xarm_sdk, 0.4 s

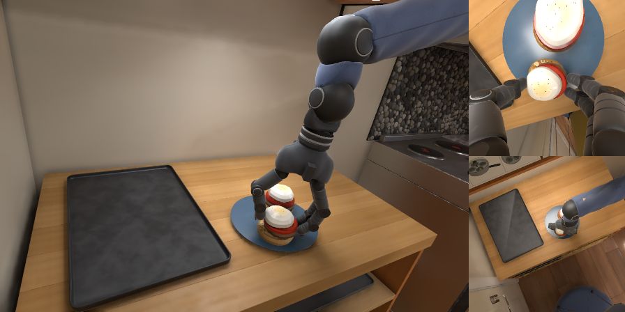R 614 -270 937, 9 7 -99, -76 -64 -12, 70, tips 0 -47 175, 15 46 176, -15 46 176. Base. Camera 403 183 1282, 58 -71 -41, -72 -67 14
arm.set_servo_cartesian([614.4, -270.5, 936.8, -173.4, -0.1, -50.2])
arm.set_gripper_position(392)
arm.move_thumb(0.0, -47.0, 174.7)
arm.move_index(15.2, 45.8, 176.4)
arm.move_middle(-15.2, 45.7, 176.4)
base.move(0.0, 0.0, 0.0)

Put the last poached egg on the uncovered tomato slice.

arm.set_servo_cartesian([609.7, -270.3, 968.4, -170.2, -3.2, -50.3])
arm.set_gripper_position(705)
arm.move_thumb(0.0, -74.7, 176.3)
arm.move_index(15.2, 76.3, 177.7)
arm.move_middle(-15.2, 74.7, 177.8)
